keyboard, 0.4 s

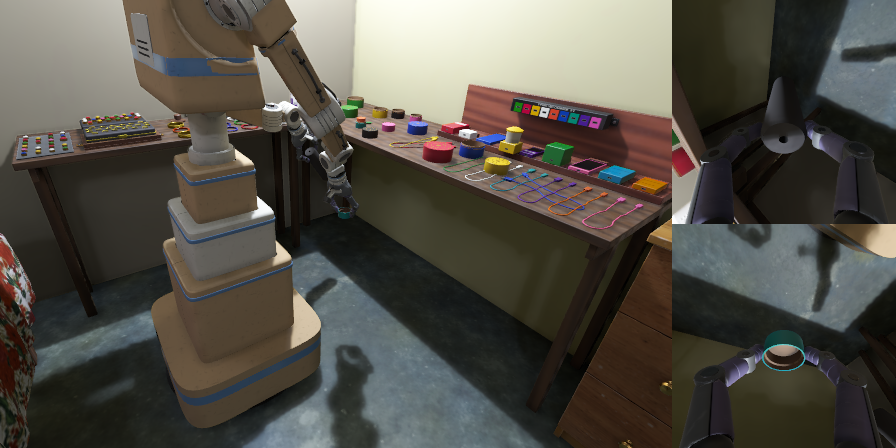R 47 600 1164, 20 94 29, -82 0 57, 43, tips 0 -30 146, 0 29 147. L -88 477 1429, 30 79 53, -51 61 -61, 42, tips 0 30 146, 0 -29 146. Base. Camera 1142, 1 49 87, 100 -3 0

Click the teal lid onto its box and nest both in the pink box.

R> a1 r37 x15 L> a1 r36 x15
